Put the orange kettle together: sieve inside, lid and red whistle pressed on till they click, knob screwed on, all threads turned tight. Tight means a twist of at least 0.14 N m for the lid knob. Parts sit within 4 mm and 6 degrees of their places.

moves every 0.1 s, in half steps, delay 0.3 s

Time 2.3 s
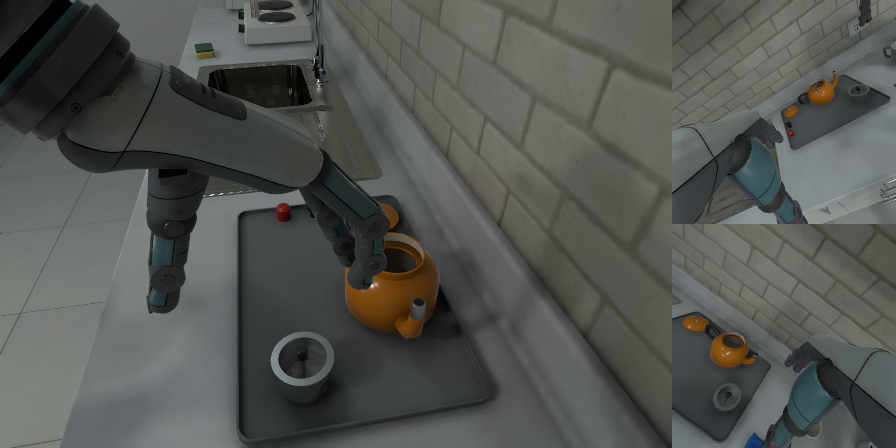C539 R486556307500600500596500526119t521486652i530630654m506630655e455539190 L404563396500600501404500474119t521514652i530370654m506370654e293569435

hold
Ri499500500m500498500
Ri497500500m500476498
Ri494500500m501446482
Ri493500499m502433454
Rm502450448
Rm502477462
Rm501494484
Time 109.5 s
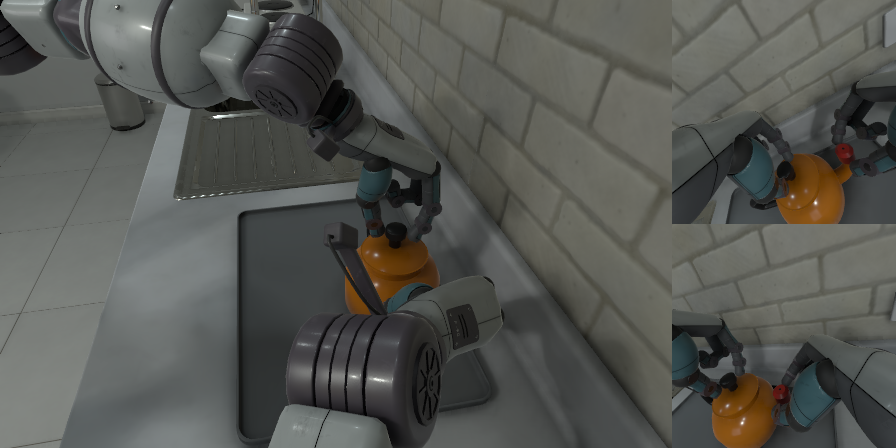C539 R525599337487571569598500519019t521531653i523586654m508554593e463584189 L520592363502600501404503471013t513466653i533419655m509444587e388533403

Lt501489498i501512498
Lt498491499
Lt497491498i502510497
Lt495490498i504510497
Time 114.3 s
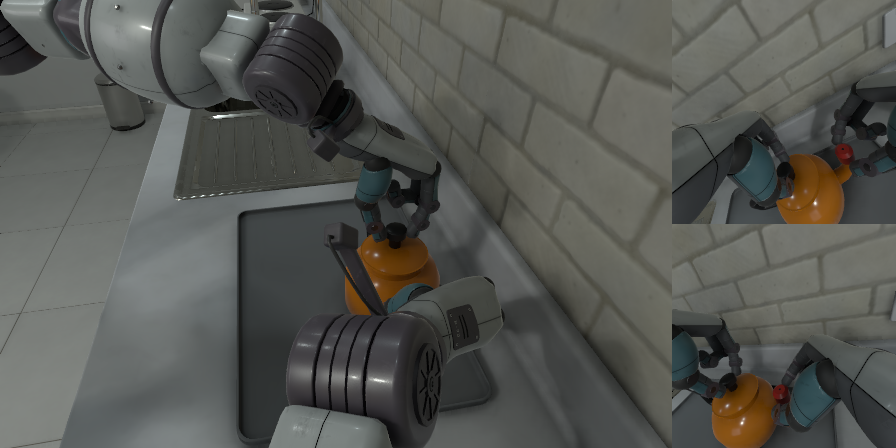C539 R525599337487571569598500519019t521531653i523586654m508554593e463584189 L520592363503600501404503471011t518464653i529421655m509444587e388533403

Lt500487498i501512497
Lt496497499i504502499
Lt495500499i505498499
Lt497502500i502496500
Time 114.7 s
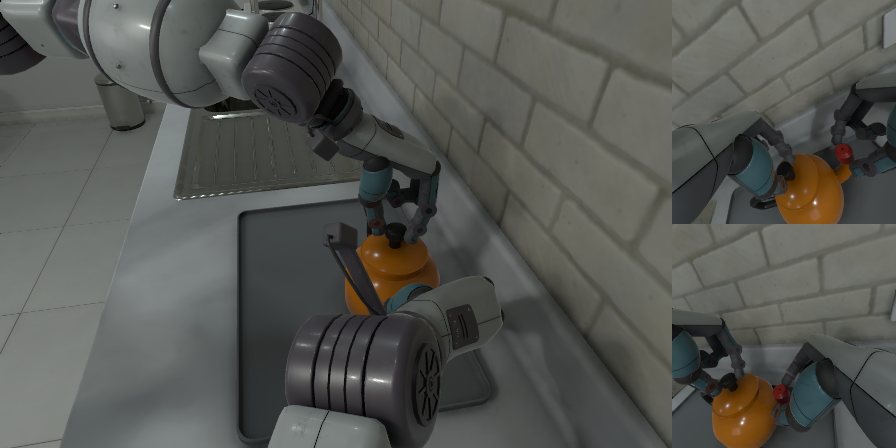C539 R525599337487571569598500519019t521531653i523586654m508554593e463584189 L520592363502600501404503471003t507459654i538427656m509444587e388533403

Lt504507500i496492500
Lt513510500i487490500
Lt519509500i482492500
Lt516505500
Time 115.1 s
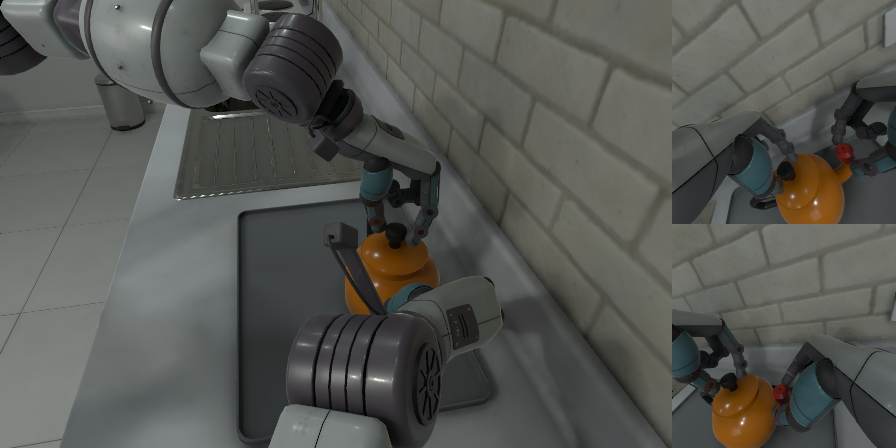C539 R525599337487571569598500519019t521531653i523586654m508554593e463584189 L520592363502600501404503471004t503459653i542426655m509444587e388533403

Lt510498499i493503499
L500502500t504492499i499509499
Lt502489498i501512498
Lt498491499
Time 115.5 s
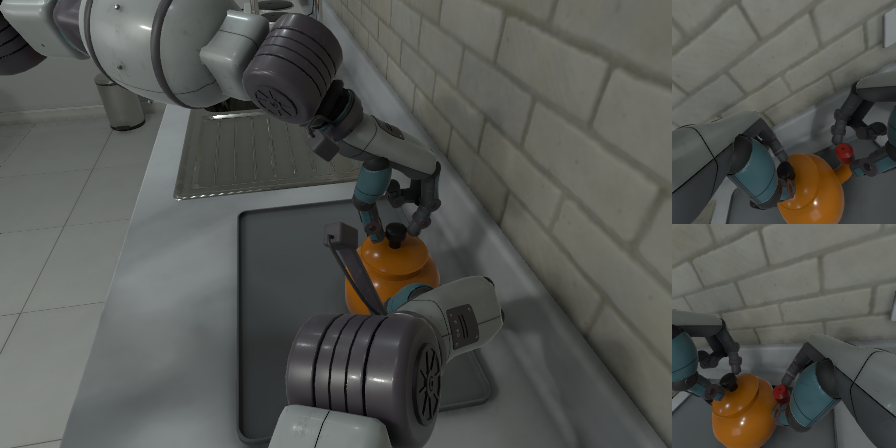C539 R525599337487571569598500519019t521531653i523586654m508554593e463584189 L520592363503600501404503471017t522468653i524417655m509444587e388533403

Lt497491499i502510498
Lt495491499i503510498
Lt494490498i505511497
Lt494489498i507512497
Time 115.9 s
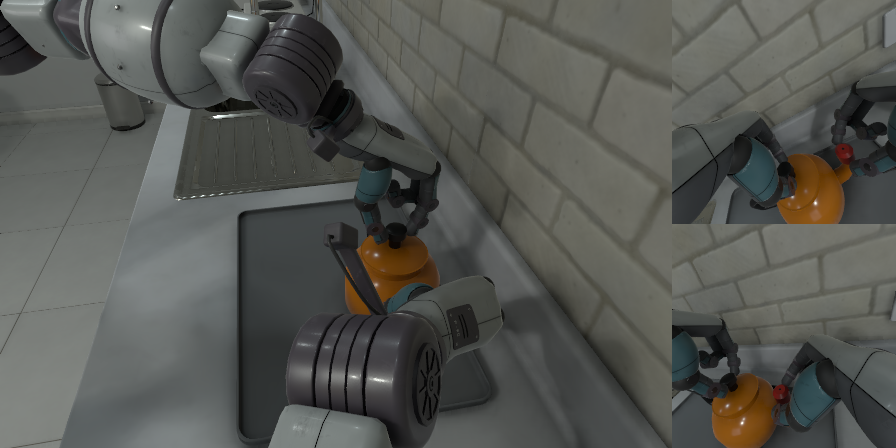C539 R525599337487571569598500519019t521531653i523586654m508554593e463584189 L520592363503600501404503471012t523465653i524420655m509444587e388533403

Lt494488498i507513497
Lt495486498i506513497
Lt496486499i503514498
Lt498486499i501513498
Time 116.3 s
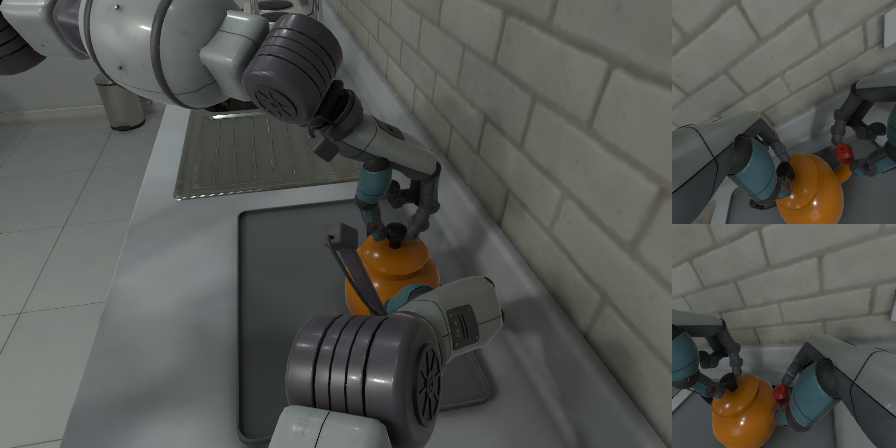C539 R525599337487571569598500519019t521531653i523586654m508554593e463584189 L520592363502600501404503471010t516463653i531422655m509444587e388533403

Lt495496500i503503500
Lt495499499i504499499
Lt496501499i504497499
Lt502505500i500494500
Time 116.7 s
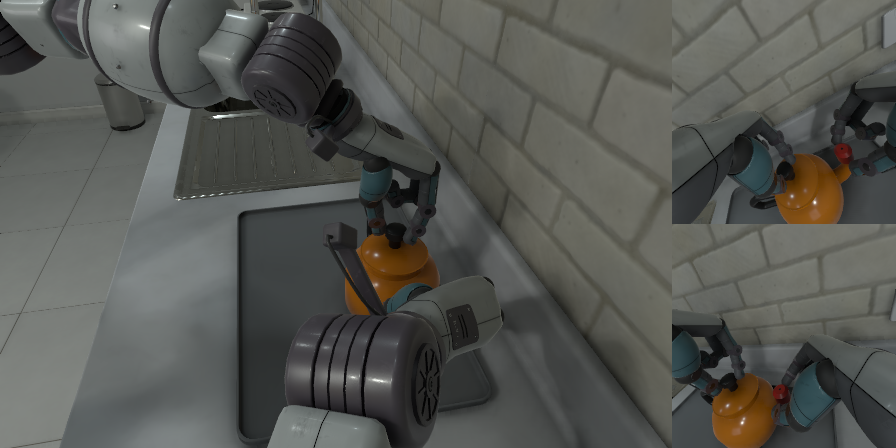C539 R525599337487571569598500519019t521531653i523586654m508554593e463584189 L520592363502600501404503471002t506458653i539428656m509444587e388533403

Lt510509500i491491500
Lt518510500i484491500
Lt518507500i483494500
Lt512501500i489500500
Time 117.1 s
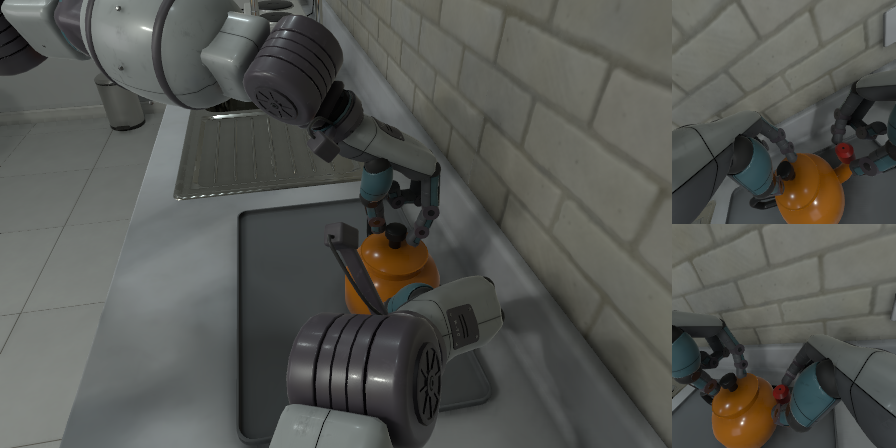C539 R525599337487571569598500519019t521531653i523586654m508554593e463584189 L520593363502600501404503471006t504461653i541424655m509444587e388533403

Lt505494499i496507499
Lt502489498i501511498
Lt499490498i502511498
Lt498491498
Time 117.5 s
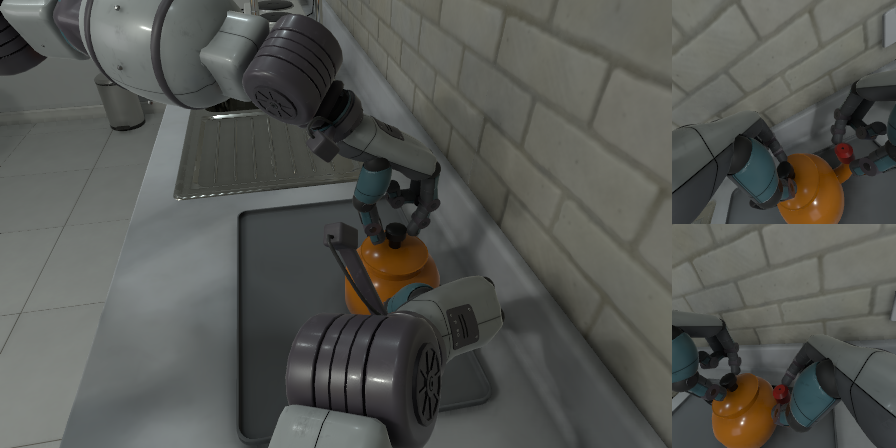C539 R525599337487571569598500519019t521531653i523586654m508554593e463584189 L520593363502600501404503471016t523468653i523418655m509444587e388533403

Lt497491498i503510498
Lt495491499i505510498
Lt493489498i506511497
Lt493488498i507512497
